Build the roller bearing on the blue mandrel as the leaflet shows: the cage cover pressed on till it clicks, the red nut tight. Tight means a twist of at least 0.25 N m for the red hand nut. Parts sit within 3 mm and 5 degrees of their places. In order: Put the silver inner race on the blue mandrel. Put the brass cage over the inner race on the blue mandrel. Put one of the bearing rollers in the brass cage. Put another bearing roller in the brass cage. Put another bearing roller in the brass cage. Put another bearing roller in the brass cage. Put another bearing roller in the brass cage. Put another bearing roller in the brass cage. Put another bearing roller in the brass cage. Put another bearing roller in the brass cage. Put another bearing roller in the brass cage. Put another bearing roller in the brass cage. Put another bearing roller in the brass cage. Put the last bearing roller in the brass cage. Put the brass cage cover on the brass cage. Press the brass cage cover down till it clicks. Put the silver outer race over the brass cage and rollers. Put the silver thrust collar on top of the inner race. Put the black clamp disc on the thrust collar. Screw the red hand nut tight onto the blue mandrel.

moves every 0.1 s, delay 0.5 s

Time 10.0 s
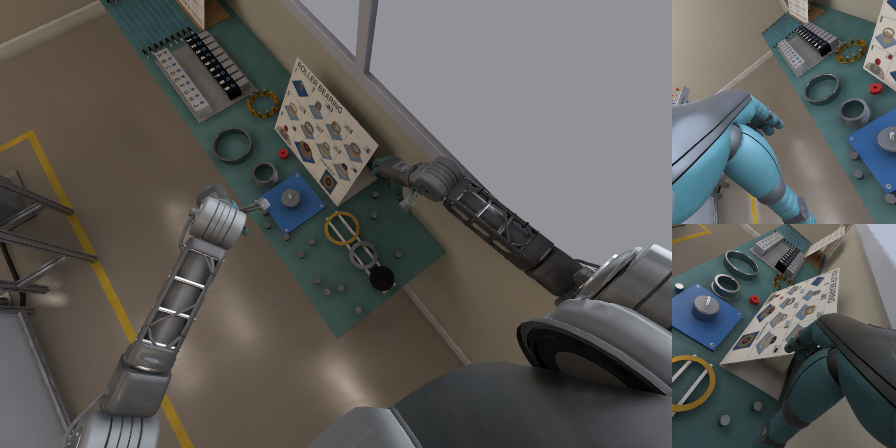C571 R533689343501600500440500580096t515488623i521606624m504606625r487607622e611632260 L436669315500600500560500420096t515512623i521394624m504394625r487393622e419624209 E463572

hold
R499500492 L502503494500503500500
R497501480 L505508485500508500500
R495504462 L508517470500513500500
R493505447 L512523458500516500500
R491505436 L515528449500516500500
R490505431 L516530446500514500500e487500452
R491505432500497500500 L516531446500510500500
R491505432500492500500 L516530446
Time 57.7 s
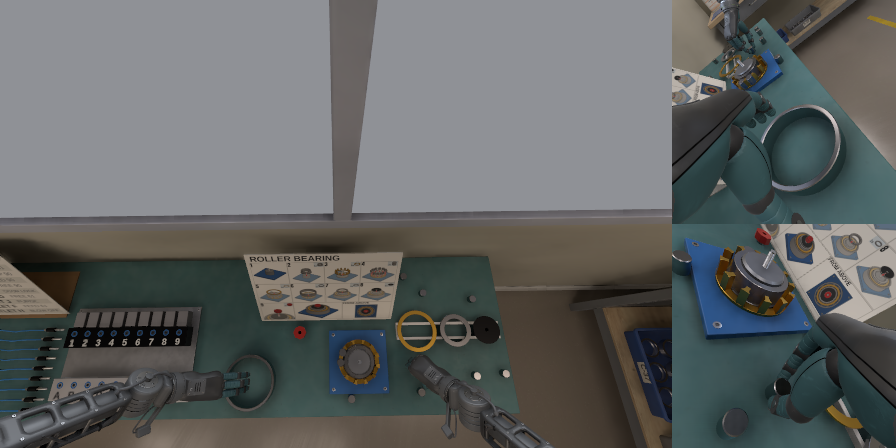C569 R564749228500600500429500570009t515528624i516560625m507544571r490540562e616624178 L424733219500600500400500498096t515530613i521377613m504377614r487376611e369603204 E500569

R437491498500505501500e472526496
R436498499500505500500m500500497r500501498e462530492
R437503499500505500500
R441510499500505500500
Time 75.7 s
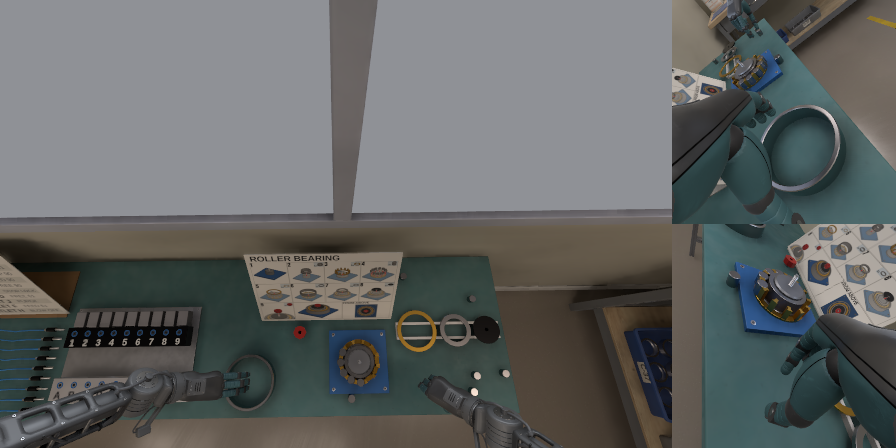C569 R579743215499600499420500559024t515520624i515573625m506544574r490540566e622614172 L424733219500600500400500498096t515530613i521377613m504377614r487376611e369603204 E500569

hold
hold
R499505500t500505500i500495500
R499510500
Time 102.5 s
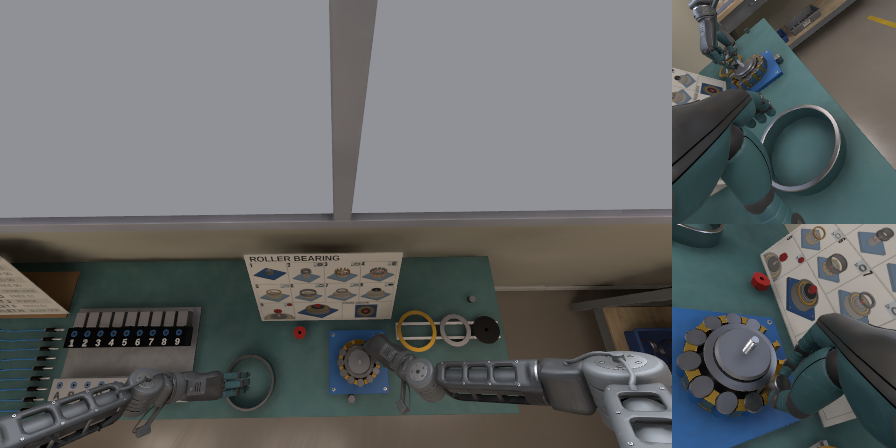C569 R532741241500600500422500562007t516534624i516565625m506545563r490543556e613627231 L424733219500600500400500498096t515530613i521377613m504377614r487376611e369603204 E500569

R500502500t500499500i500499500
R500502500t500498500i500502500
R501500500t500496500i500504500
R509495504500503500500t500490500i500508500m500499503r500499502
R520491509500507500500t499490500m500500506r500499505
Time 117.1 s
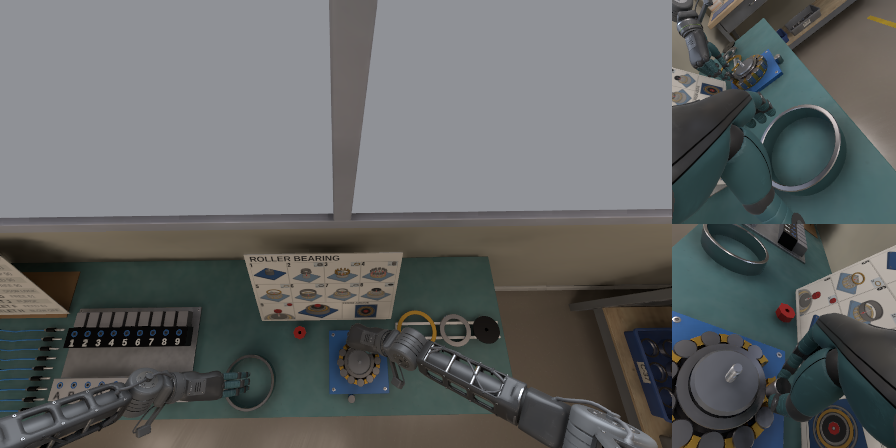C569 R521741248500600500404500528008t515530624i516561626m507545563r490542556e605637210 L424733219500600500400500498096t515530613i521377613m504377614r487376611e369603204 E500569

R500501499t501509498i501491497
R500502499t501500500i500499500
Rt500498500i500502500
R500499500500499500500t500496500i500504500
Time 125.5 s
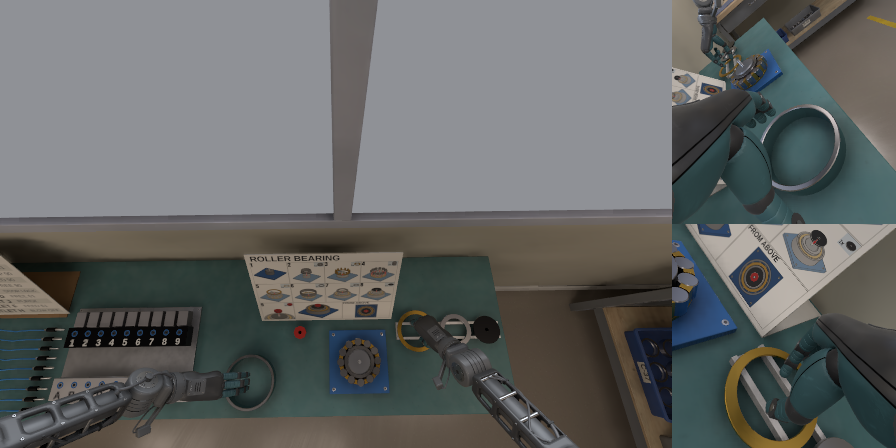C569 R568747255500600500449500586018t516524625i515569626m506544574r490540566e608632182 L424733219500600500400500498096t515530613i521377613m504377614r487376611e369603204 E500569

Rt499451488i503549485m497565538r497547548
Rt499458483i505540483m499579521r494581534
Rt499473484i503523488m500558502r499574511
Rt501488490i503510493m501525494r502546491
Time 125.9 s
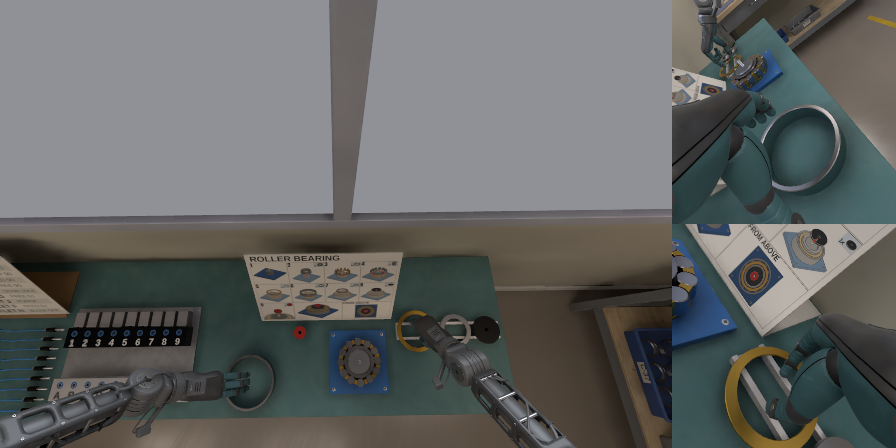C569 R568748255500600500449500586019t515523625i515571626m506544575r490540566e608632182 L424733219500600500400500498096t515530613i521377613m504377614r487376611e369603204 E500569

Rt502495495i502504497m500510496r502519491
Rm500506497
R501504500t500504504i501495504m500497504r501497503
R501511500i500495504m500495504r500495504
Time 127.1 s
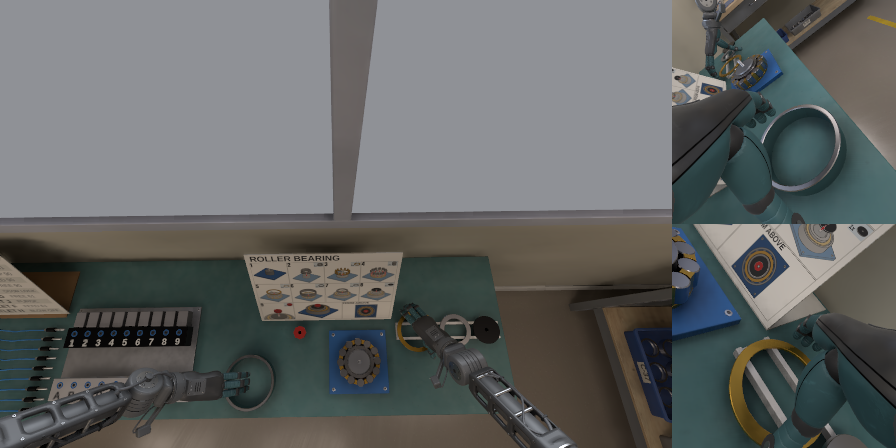C569 R568754255500600500449500586096t515470612i521623612m504622615r487623611e607634188 L424733219500600500400500498096t515530613i521377613m504377614r487376611e369603204 E500569

Rt500503502i500494504r500495503
Rt500504502i500499501r500495503
Rt500504503r500495503
Rt500503502i500496502r500498501
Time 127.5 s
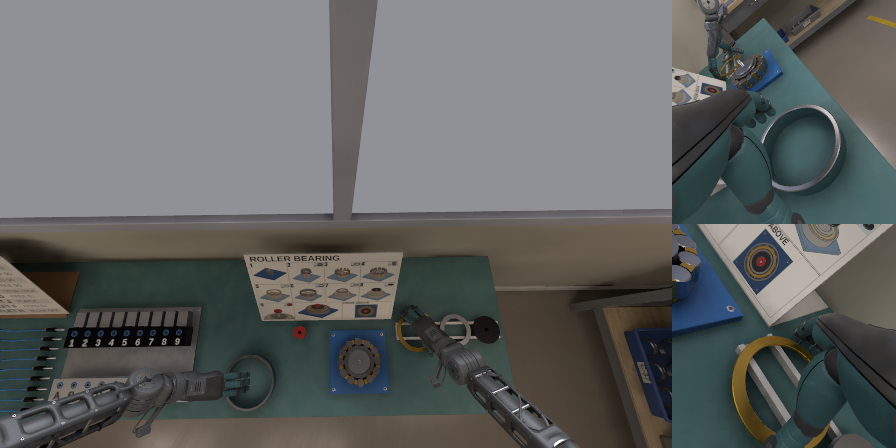C569 R568754255500600500449500586096t515474615i521618617m504617620r487616616e607634188 L424733219500600500400500498096t515530613i521377613m504377614r487376611e369603204 E500569

Ri500492504m500498501
Rt501507502i500490504m500497501
Rt501510503m500496501r500498501
hold
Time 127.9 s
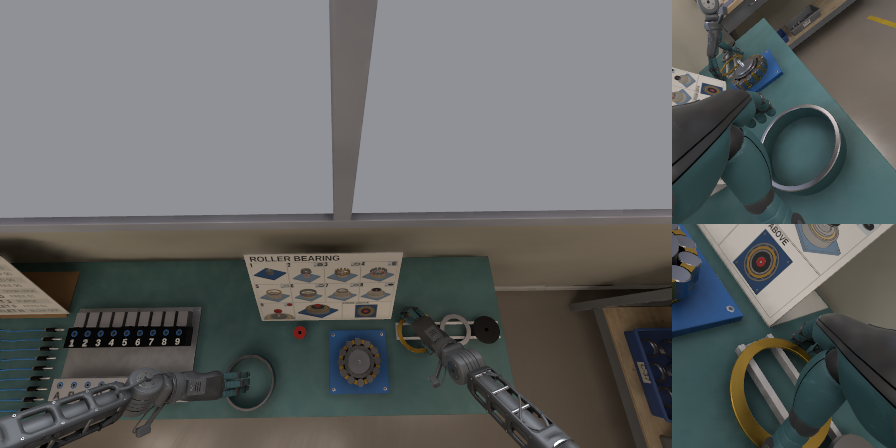C569 R568754255500600500449500586096t515478617i521616619m504618618r487611620e607634188 L424733219500600500400500498096t515530613i521377613m504377614r487376611e369603204 E500569

Rt500511504i499489505m500496502r500498501
Rr500497501
R500499500i499488505
R500496499m500498501
R500487499
R498476499500499500500
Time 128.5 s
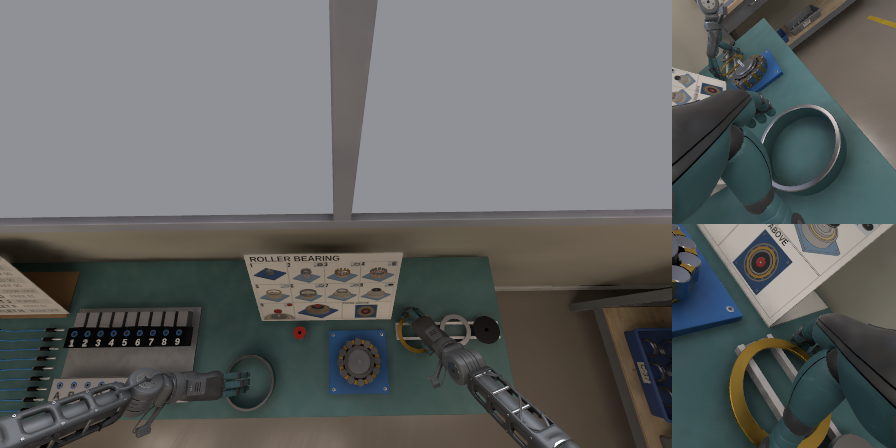C569 R568754255500600500449500586096t515479618i521614620m504615619r487610620e607634188 L424733219500600500400500498096t515530613i521377613m504377614r487376611e369603204 E500569

R490461497500495500500
R480452492500489500500
R464456485500484500500
R452468479500482500500t498511503i500490503r501498501e501493487
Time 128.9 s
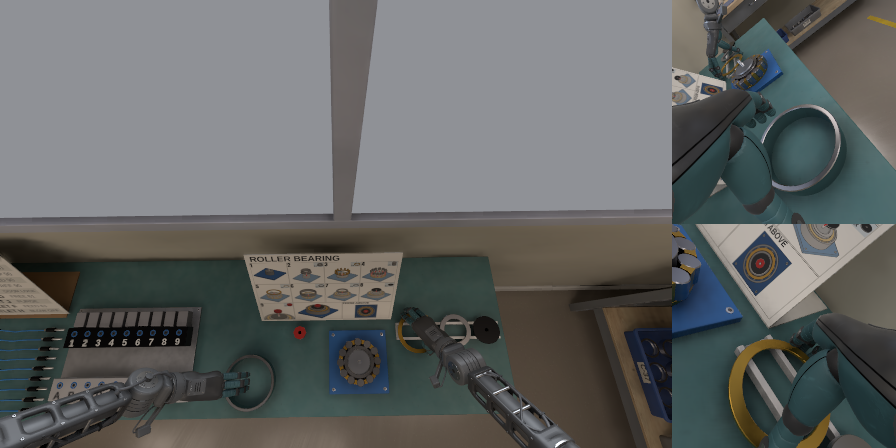C569 R568753255500600500449500586096t515479618i521613621m504614621r487609621e607633186 L424733219500600500400500498096t515530613i521377613m504377614r487376611e369603204 E500569

R443482475500481501500e491502492
R441492473500480501500e487508498
R441499474500480500500r501496501e485513505
R441504475500481500500
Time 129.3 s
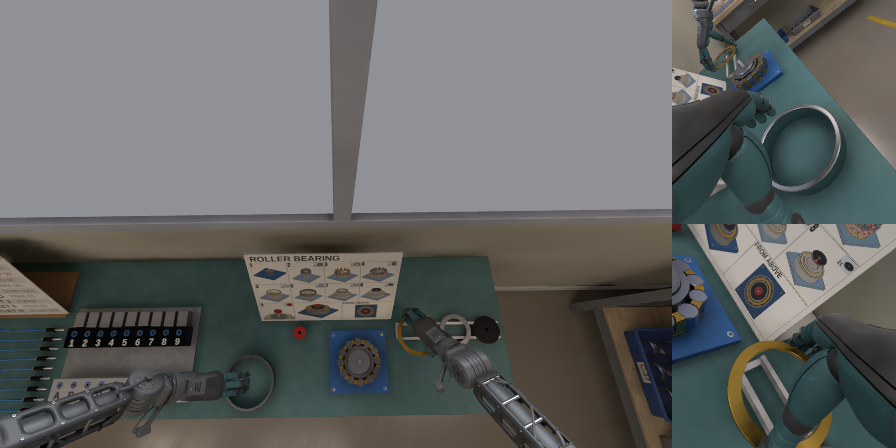C569 R563737252500600500440500580096t515479618i521613621m504614621r487609621e612627177 L424733219500600500400500498096t515530613i521377613m504377614r487376611e369603204 E500569

R447513477500483500500
R458523482500486501500
R476526489500491500500
R492523496
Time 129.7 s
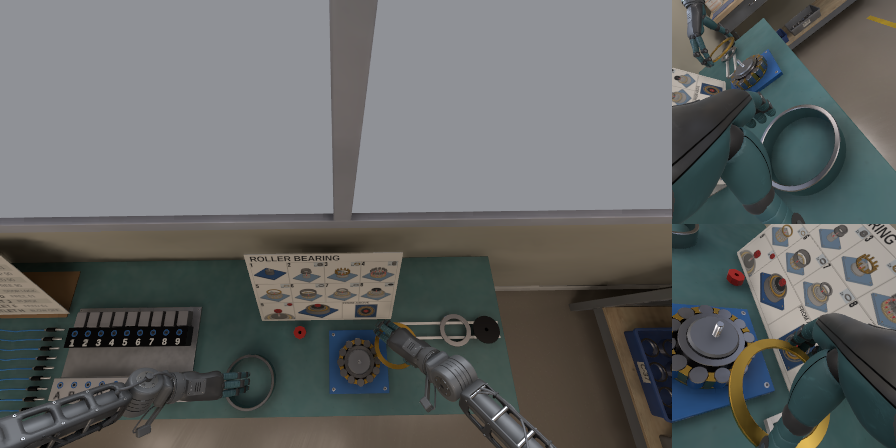C569 R541731242500600500421500562096t515480619i521614620m504615620r488610621e607630176 L424733219500600500400500498096t515530613i521377613m504377614r487376611e369603204 E500569

R500513499
hold
R500500500
hold
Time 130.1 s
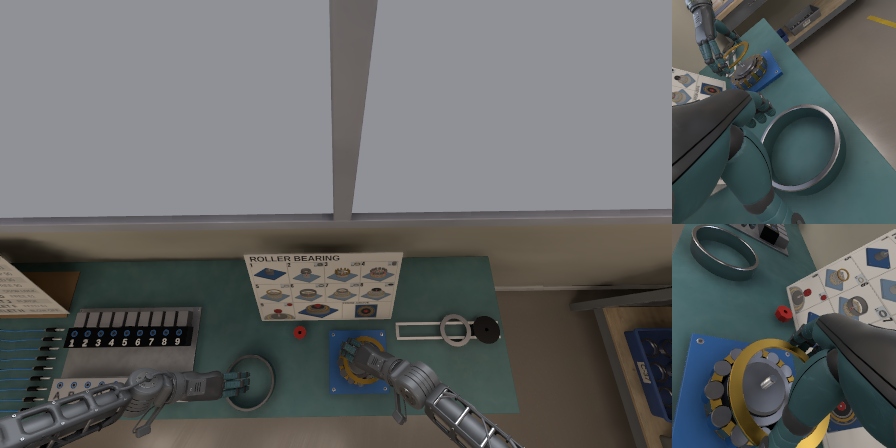C569 R521738234500600500410500543096t515480619i521614620m504615620r488610621e599636181 L424733219500600500400500498096t515530613i521377613m504377614r487376611e369603204 E500569

Ri499488505m500497501
R501501500500500501500
R502503499
R504505499500500501500
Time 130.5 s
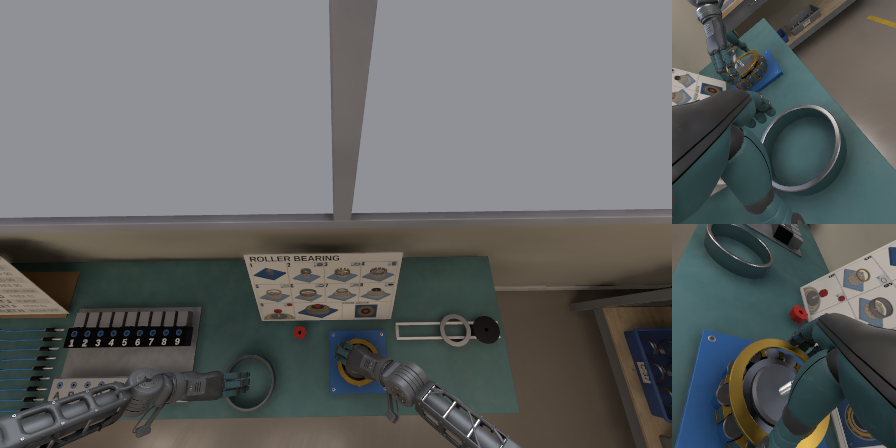C569 R521742233501600500409501542096t515480619i521614620m504615620r488610621e598638183 L424733219500600500400500498096t515530613i521377613m504377614r487376611e369603204 E500569

R502505500
R501504501
R499502500
hold
hold
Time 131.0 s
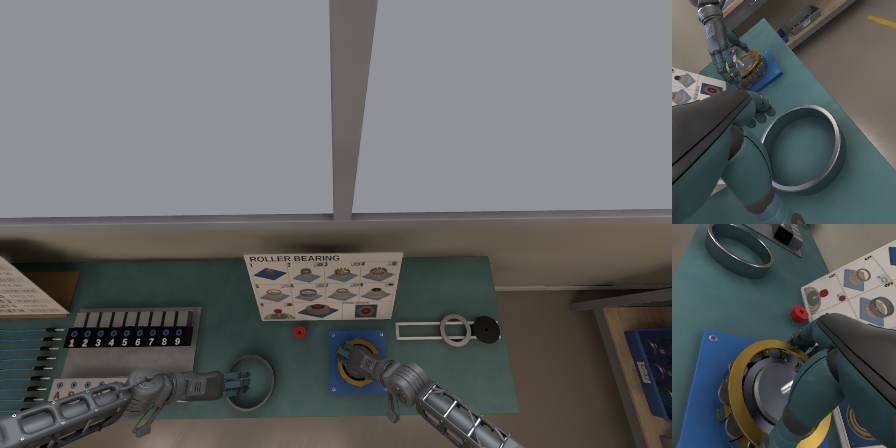C569 R521743233500600500409500542096t515480619i521614621m504615621r488610621e599638185 L424733219500600500400500498096t515530613i521377613m504377614r487376611e369603204 E500569

Rt499507502i499491503m500498500r500497501
R500499500t500502501i500497501m500499500r500499500
Rt500499499i500501499m500501499r500501499
R500498500t499497498i500503498m500503498r500503498
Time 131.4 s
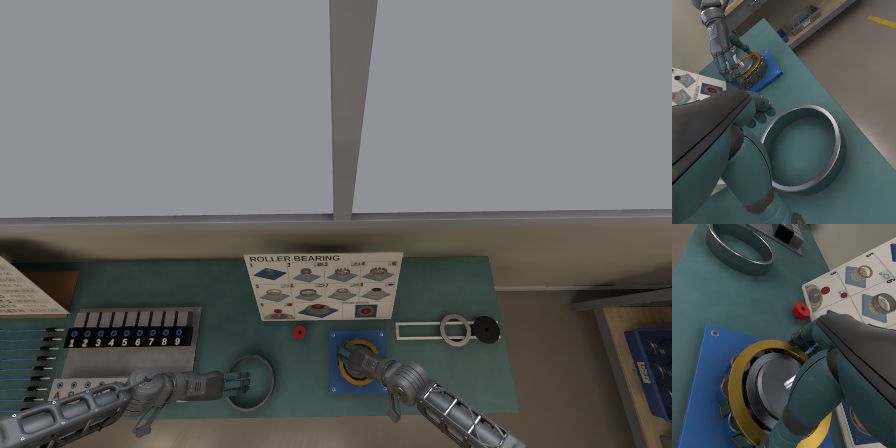C569 R521745233499600500409499542096t515480619i521614621m504615621r488610621e599638186 L424733219500600500400500498096t515530613i521377613m504377614r487376611e369603204 E500569

R500497500t500495497i500505497m500505496r500505497
R500495500t500493496i500509493m500507495r500512491
R500494499500500499500t497496497i500506495m500504497r500509494
R500493500t500498498i500502497r500506495
R500495500i500499500
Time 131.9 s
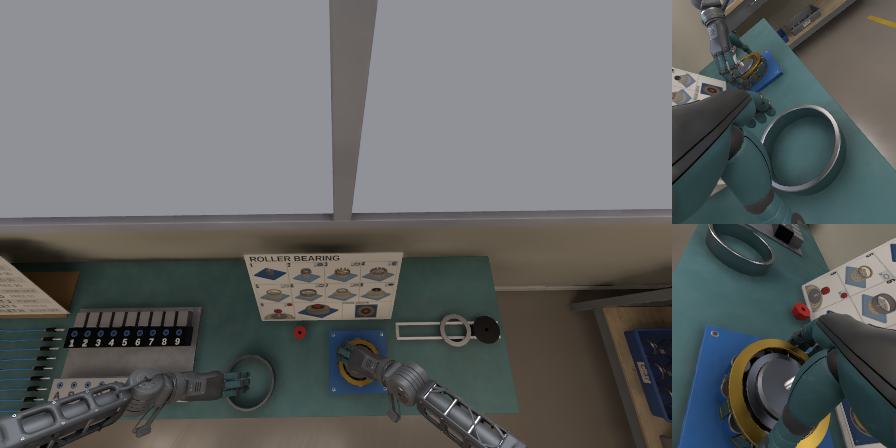C569 R521745233499600500409499542096t515479618i521615620m504616620r487611620e599638186 L424733219500600500400500498096t515530613i521377613m504377614r487376611e369603204 E500569

Rt502500500
hold
hold
hold
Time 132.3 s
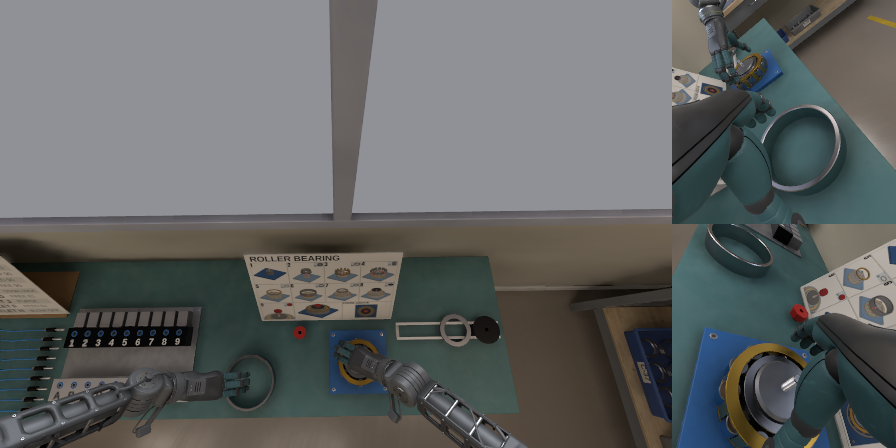C569 R521743233500600500409500542096t514472614i521623614m504622615r487621613e599637184 L424733219500600500400500498096t515530613i521377613m504377614r487376611e369603204 E500569

Rt500508505i500488508m500488508r500489508 L500507500t500493505i500511508m500511508r500513508
R499500500t500512507 L500514500t500488507
Ri500487508m500488507r500489507 L501517500i500513508m500512508r500512508
L500514500i500513506m500512505r500511505
Rt500504502i500495502m500496502r500495502 L499509500t500497502i500512505m500512504r500511503
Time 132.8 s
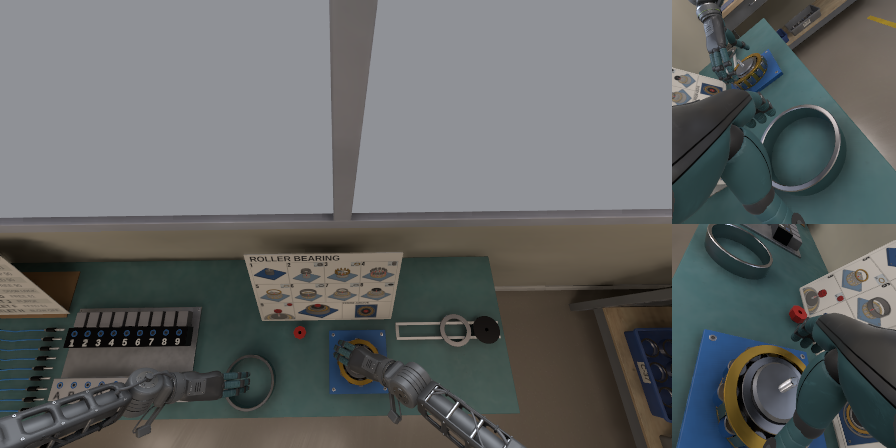C569 R521742233500600500409500542096t515472614i521621614m504622615r487622612e600637183 L424733219500600500400500498096t515530613i521377613m504377614r487376611e369603204 E500569

Rt500504502 Lt500496503i500510503m500511502r500511501
Rt500504500i500494502m500495501 L500500500t500494503i500508501m500513500r500512500
Rt500498499i500501500m500499500 Lt500488503i500513500m500512500r500512500
R500501499t500504502i500499501m500499501 Lt500487502i500512500m500512500r500512500
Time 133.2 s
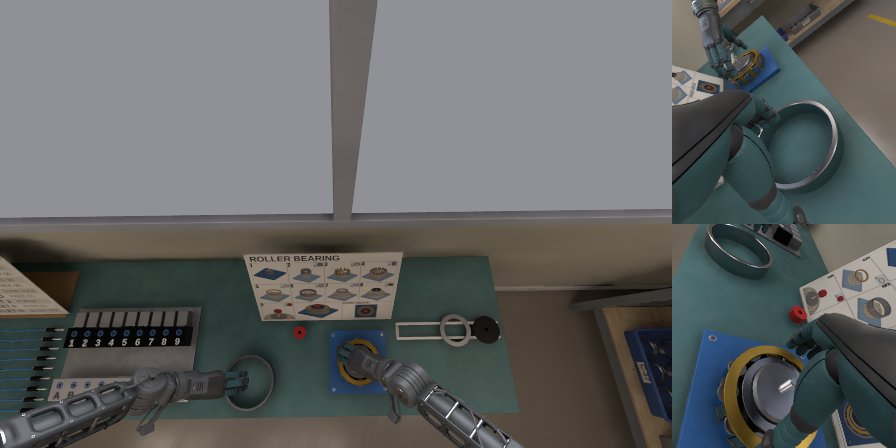C569 R521742233500600500409500542096t515483620i521609623m504609624r487610620e599637183 L424738219500600500400500498096t515519619i521389621m504389623r487389619e371608203 E500569

R500503500t500500501i500502499m500502500 Lt500489501i500512500m500512500r500512500
R500505500 Lt500487500i500512500m500512500r500512500
R500507500 Lt500487500i500512500m500512500r500512500
R501510499m499502500 Lt500487500i500512500m500512500r500512500
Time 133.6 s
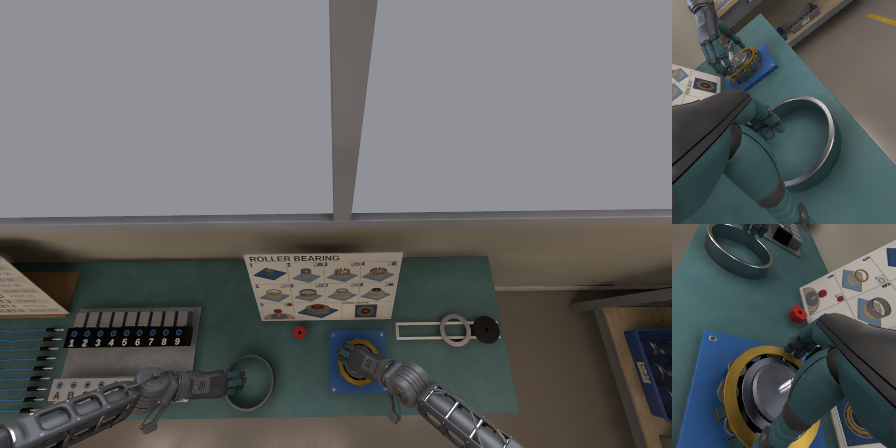C569 R521742233500600500409500542096t515488622i521603625m504605625r487607621e599637183 L424739219500600500400500498094t515513623i521403625m504405625r487405621e372608203 E500569

R501512499 Lt500488500i500505500m500505500r500505500
R502514499t500502501m499503501 Lt500488500i500505500m500505500r500505500
R502515499t500503501m499504502 Lt500489500i500503500r500502500
R503515499 Lt500497500i500504500
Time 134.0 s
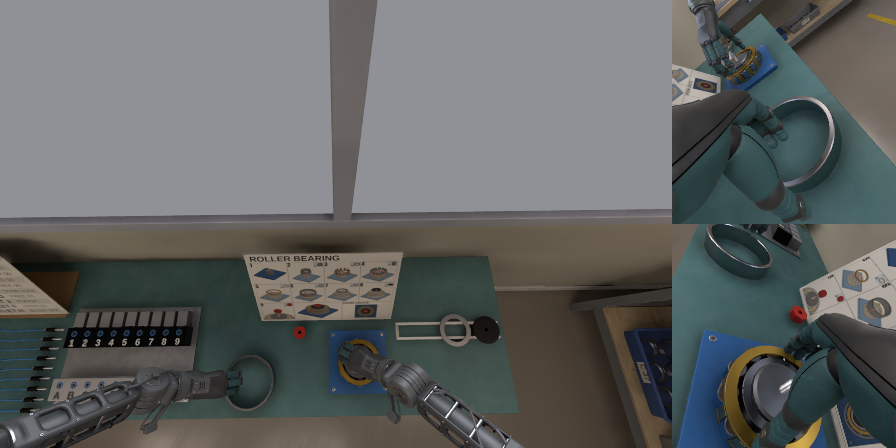C569 R521742233499600500409499542096t515488623i521605624m504605625r487607621e599637184 L424739219500600500400500498062t515497624i521420625m504420625r487420622e372608203 E500569

Rt500506502m498506502 Lt501485497i500511498m500506499
R503510498t500507502m498507502 Lt500497500i500502500m500501500
R504505498t500508502m498508502 Lt501486497i500507498m500504499
R503500499m498508502 Lt500504501i500495501m500498500
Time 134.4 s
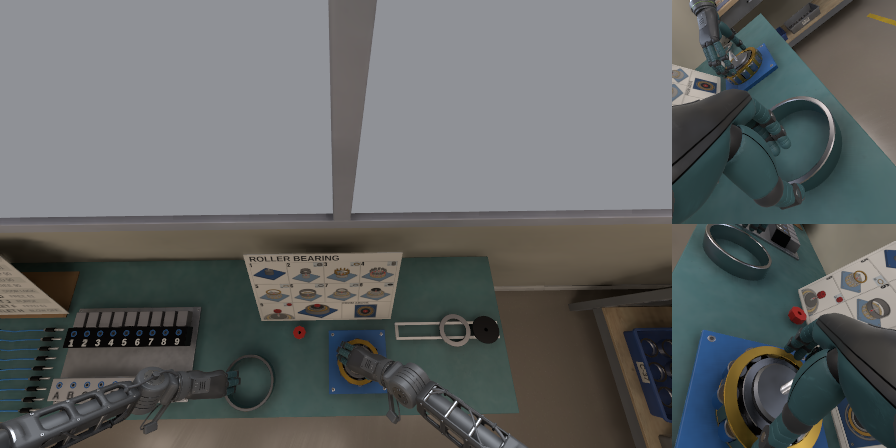C569 R520743234497600502409497542096t515485622i521605624m505602624r487607621e599637185 L424740219500600500400500498038t515481624i521429625m504429625r487429622e372609203 E500569

R501496500t500506501m498507501
R499496501
Rt500498500m501498500
Rt500496499m501495499
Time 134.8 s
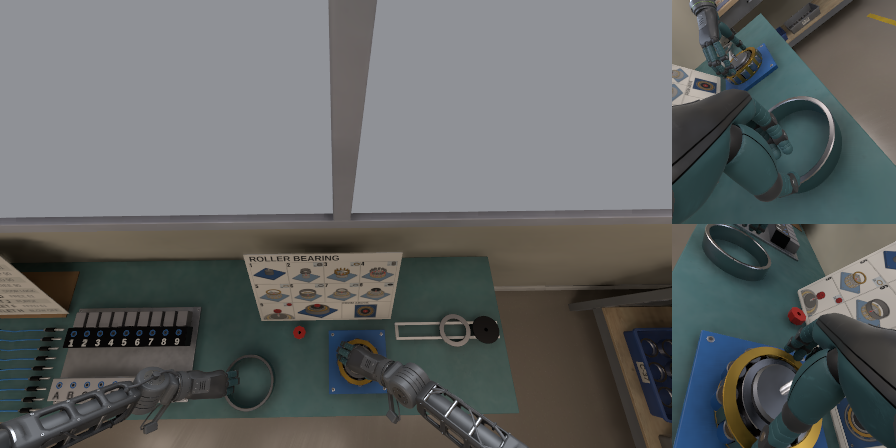C569 R521743233498600502409497542096t515486622i521605624m504604625r487607621e600637185 L424740219500600500400500498022t515472623i521436625m504433625r487430622e372609203 E500569

Rt500496499m501495499
hold
R497495500500496500500t500516501i500492501m501488500r500487500 L501502498500497500500
R493487499500490500500t500518501m500488500 L502506494500492500500
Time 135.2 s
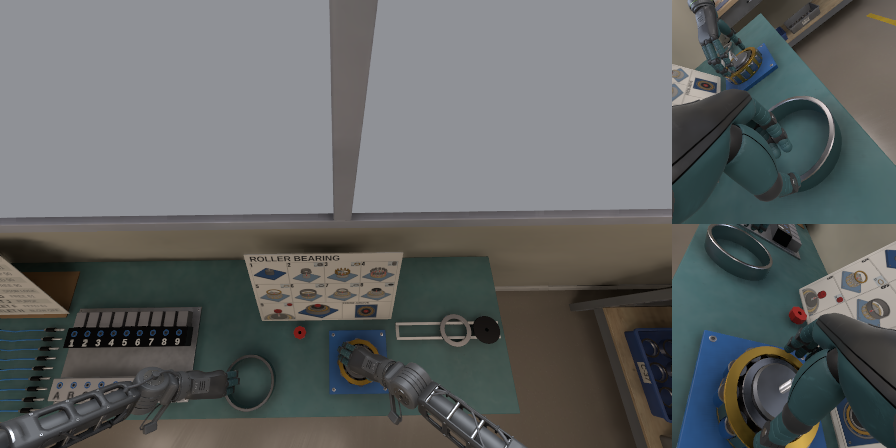C569 R521741233500600500409500542096t515493624i521605624m502611626r487607621e600637183 L424739219500600500400500498028t515474624i521432625m504432625r487430622e372608203 E500569

R480483498500483500500t500516501i500489501m500488500r500488500e505502520 L503509490500486500500
R462486495500477500500t500513500i500486500m500488500r500487500e491510526 L503509489500482500500
R443491494500474500500t500514500i500487500m500488500r500487500e475517532 L501508489500481500500
R436495493500474500500t500514500i500488500m500488500r500488500 L501508491501483500500
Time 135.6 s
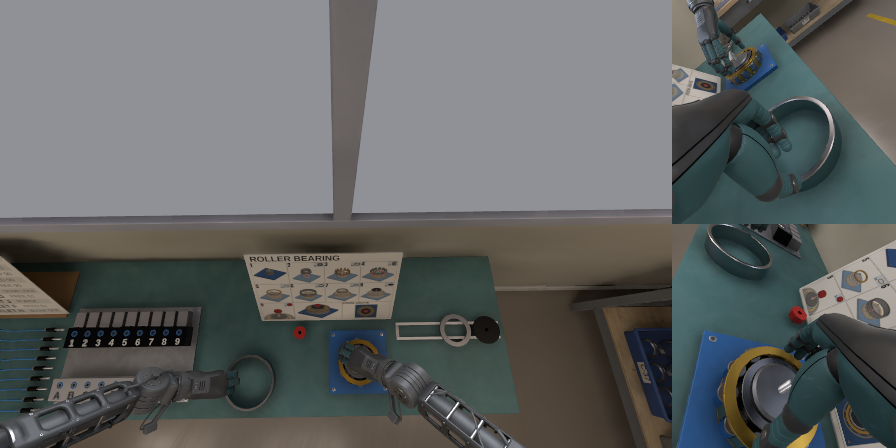C569 R521741233500600500409500541096t515489623i521605624m504605625r487606621e600637184 L424739219500600500400500498028t515475624i521432625m504432625r487430622e372608203 E500569

R437498493500474500500t500511500i500487500m500488500r500488500 L501506493501488500500
R437499492500474500500t500507500i500488500m500488500r500488500 L500503496500494501500
R436501494500476500500t500501500i500490500m500493500r500495500
R435503494500479500500t500502500i500495500m500495500r500496500 L500500501500500500500
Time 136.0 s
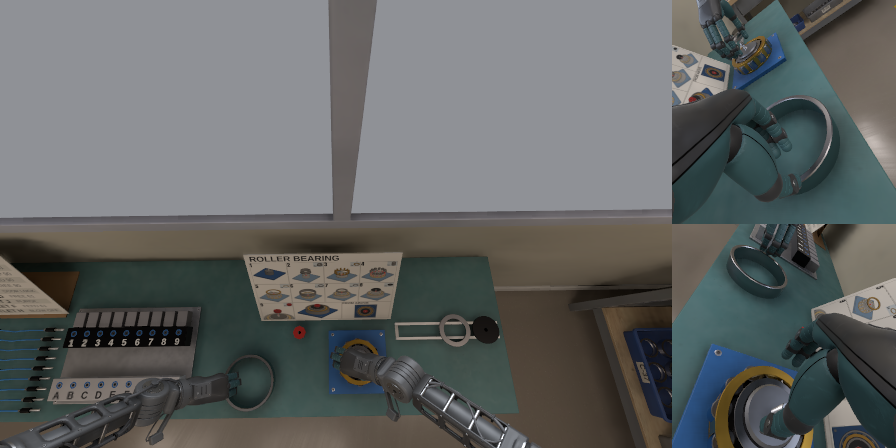C569 R510736232500600500402500517063t515511624i521588625m504588625r487587621e597640193 L425743215500600499402500478028t515475624i521432625m504432625r487430622e375611193 E500569

R439508493500485500500i500499500m500499500
R443513493500492500500t501513497i500494499m500496499
R457518494t500503499i500497499m500498499e447495513
R477520497t501510498i500492499m500496499e465494515
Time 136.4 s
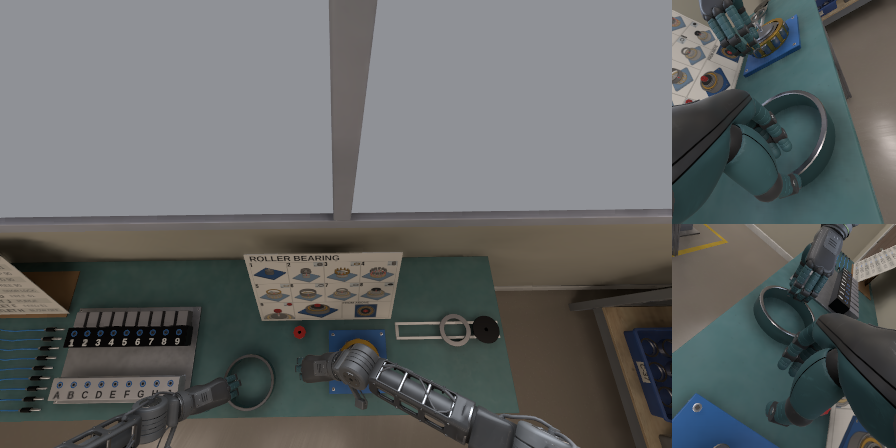C569 R485735229500600501402500481035t515523624i521573625m504573625r487572621e579646208 L425744213500600500407500464028t515475624i521432625m504432625r487430622e377613187 E500569

R494517501t500494502i500502501m500500501e483495513 L501500500
R501509501
hold
Ri500502500
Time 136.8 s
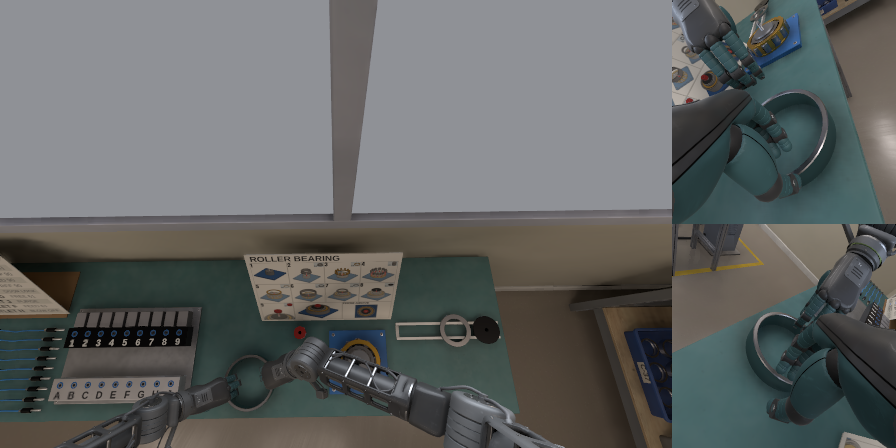C569 R461739226500600500407500464024t515530623i521567625m504569625r487570621e554646216 L426745213500600500407500464028t515475624i521432625m504432625r487430622e377613187 E500569

hold
hold
hold
Re502503500 Le498500501
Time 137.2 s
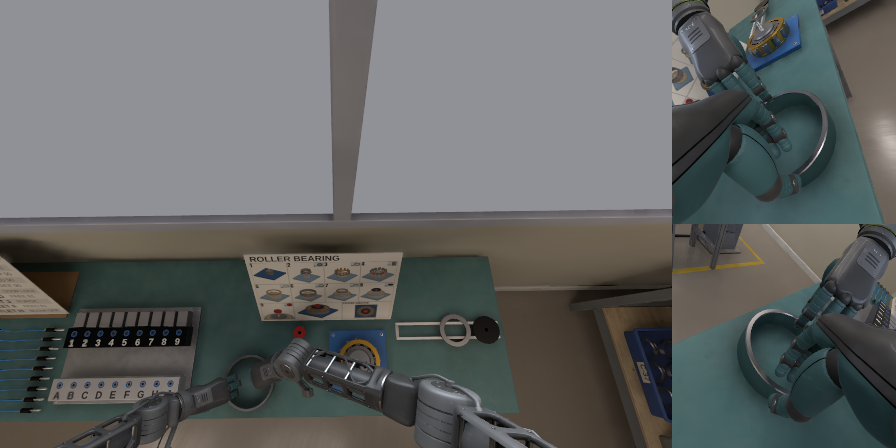C569 R457744226500600500407500464027t515527624i521568625m504568625r487570621e550645219 L426744213500600500407500464028t515475624i521432625m504432625r487430622e377613187 E500569

Re506509500 L500499500e495501501
Re510515500 Le492502500
Re511518499 Le491502500
R500500499e510517499 L500500500e492503500
R499500500e507513500 L500501500e494503501
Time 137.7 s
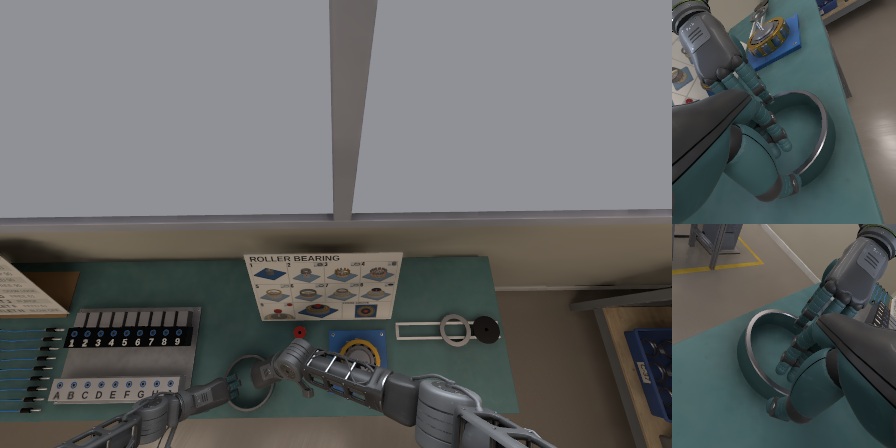C569 R458744226500600500407500464029t515525625i521569625m504569625r487570621e550645219 L426744213500600500407500464028t515475624i521432625m504432625r487430622e377613187 E500569

Re504508500 Le497502500
hold
hold
hold
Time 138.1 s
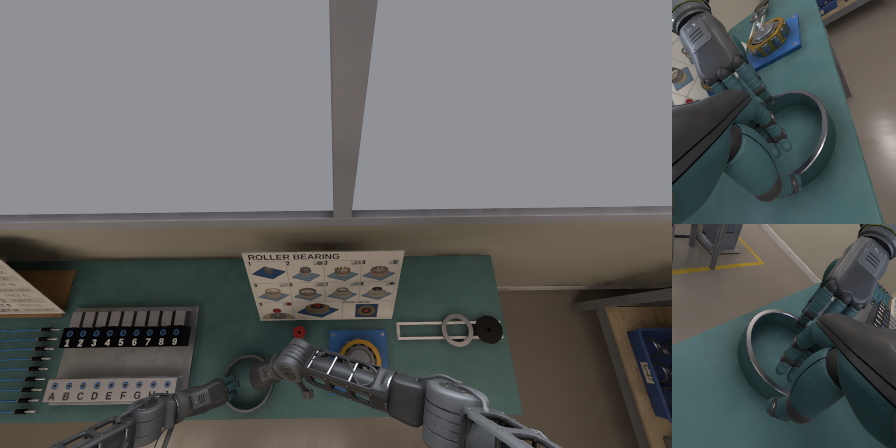C569 R452741224500600500406500465029t515525625i521569625m504569625r487570621e548648217 L420741212500600500406500465028t515475624i521432625m504432625r487430622e368610186 E500569

hold
R497501499499500500500t500506500i500495500m500495500r500495500 L496501499t500496500i500505500m500504500r500505500
R494503498e493498506 L493503497
R494507498t500506500i500495500m500494500r500495500e491497508 L494506497t500496500i500505500m500504500r500505500
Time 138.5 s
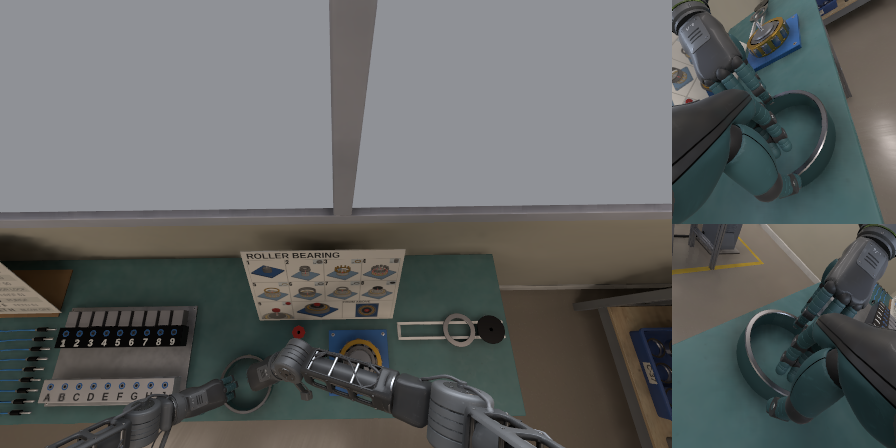C569 R458738230500600500406500465029t515525625i521569625m504569625r487570621e555647222 L426738217500600500406500465028t515475624i521432625m504432625r487430622e373608191 E500569

R498510500t500506500i500495500m500494500r500495500e492497508 L498509499t500497500i500505500m500504500r500505500
R501511500t500505500i500495500m500494500r500495500e493497506 L501509501t500497500i500505500m500504500r500505500
R501510501t500505500i500495500m500494500r500495500e494497506 L500508501i500506500m500504501r500505500
Rt500506500i500495500m500494500r500495500 L500505500t500497500i500506499m500504500r500505500
R500502500t499501500i500495500m500494500r500495500 Lt500497500i500506500m500505500r500505500
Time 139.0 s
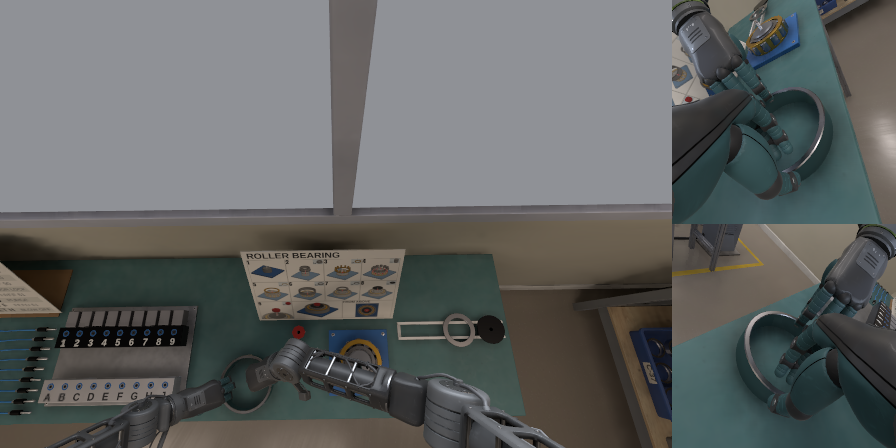C569 R456740229500600500406500465018t515531625i521564625m504564626r487565621e553647224 L424739216500600500406500465020t515471624i521437625m504435625r487435622e373608190 E500569

Ri500494500m500494500r500500499 Lt499496500i500505500m500506500r500499500
Rt500500499i500494500m500499499r500501499 Lt499496500i501500500m500505500
Rt501510497i500498498m500498498r500499499 Lt500496500m500505500
Rt502519494i499494497m501496497r500499500 Lt500497499i500505498m500501499r500501500
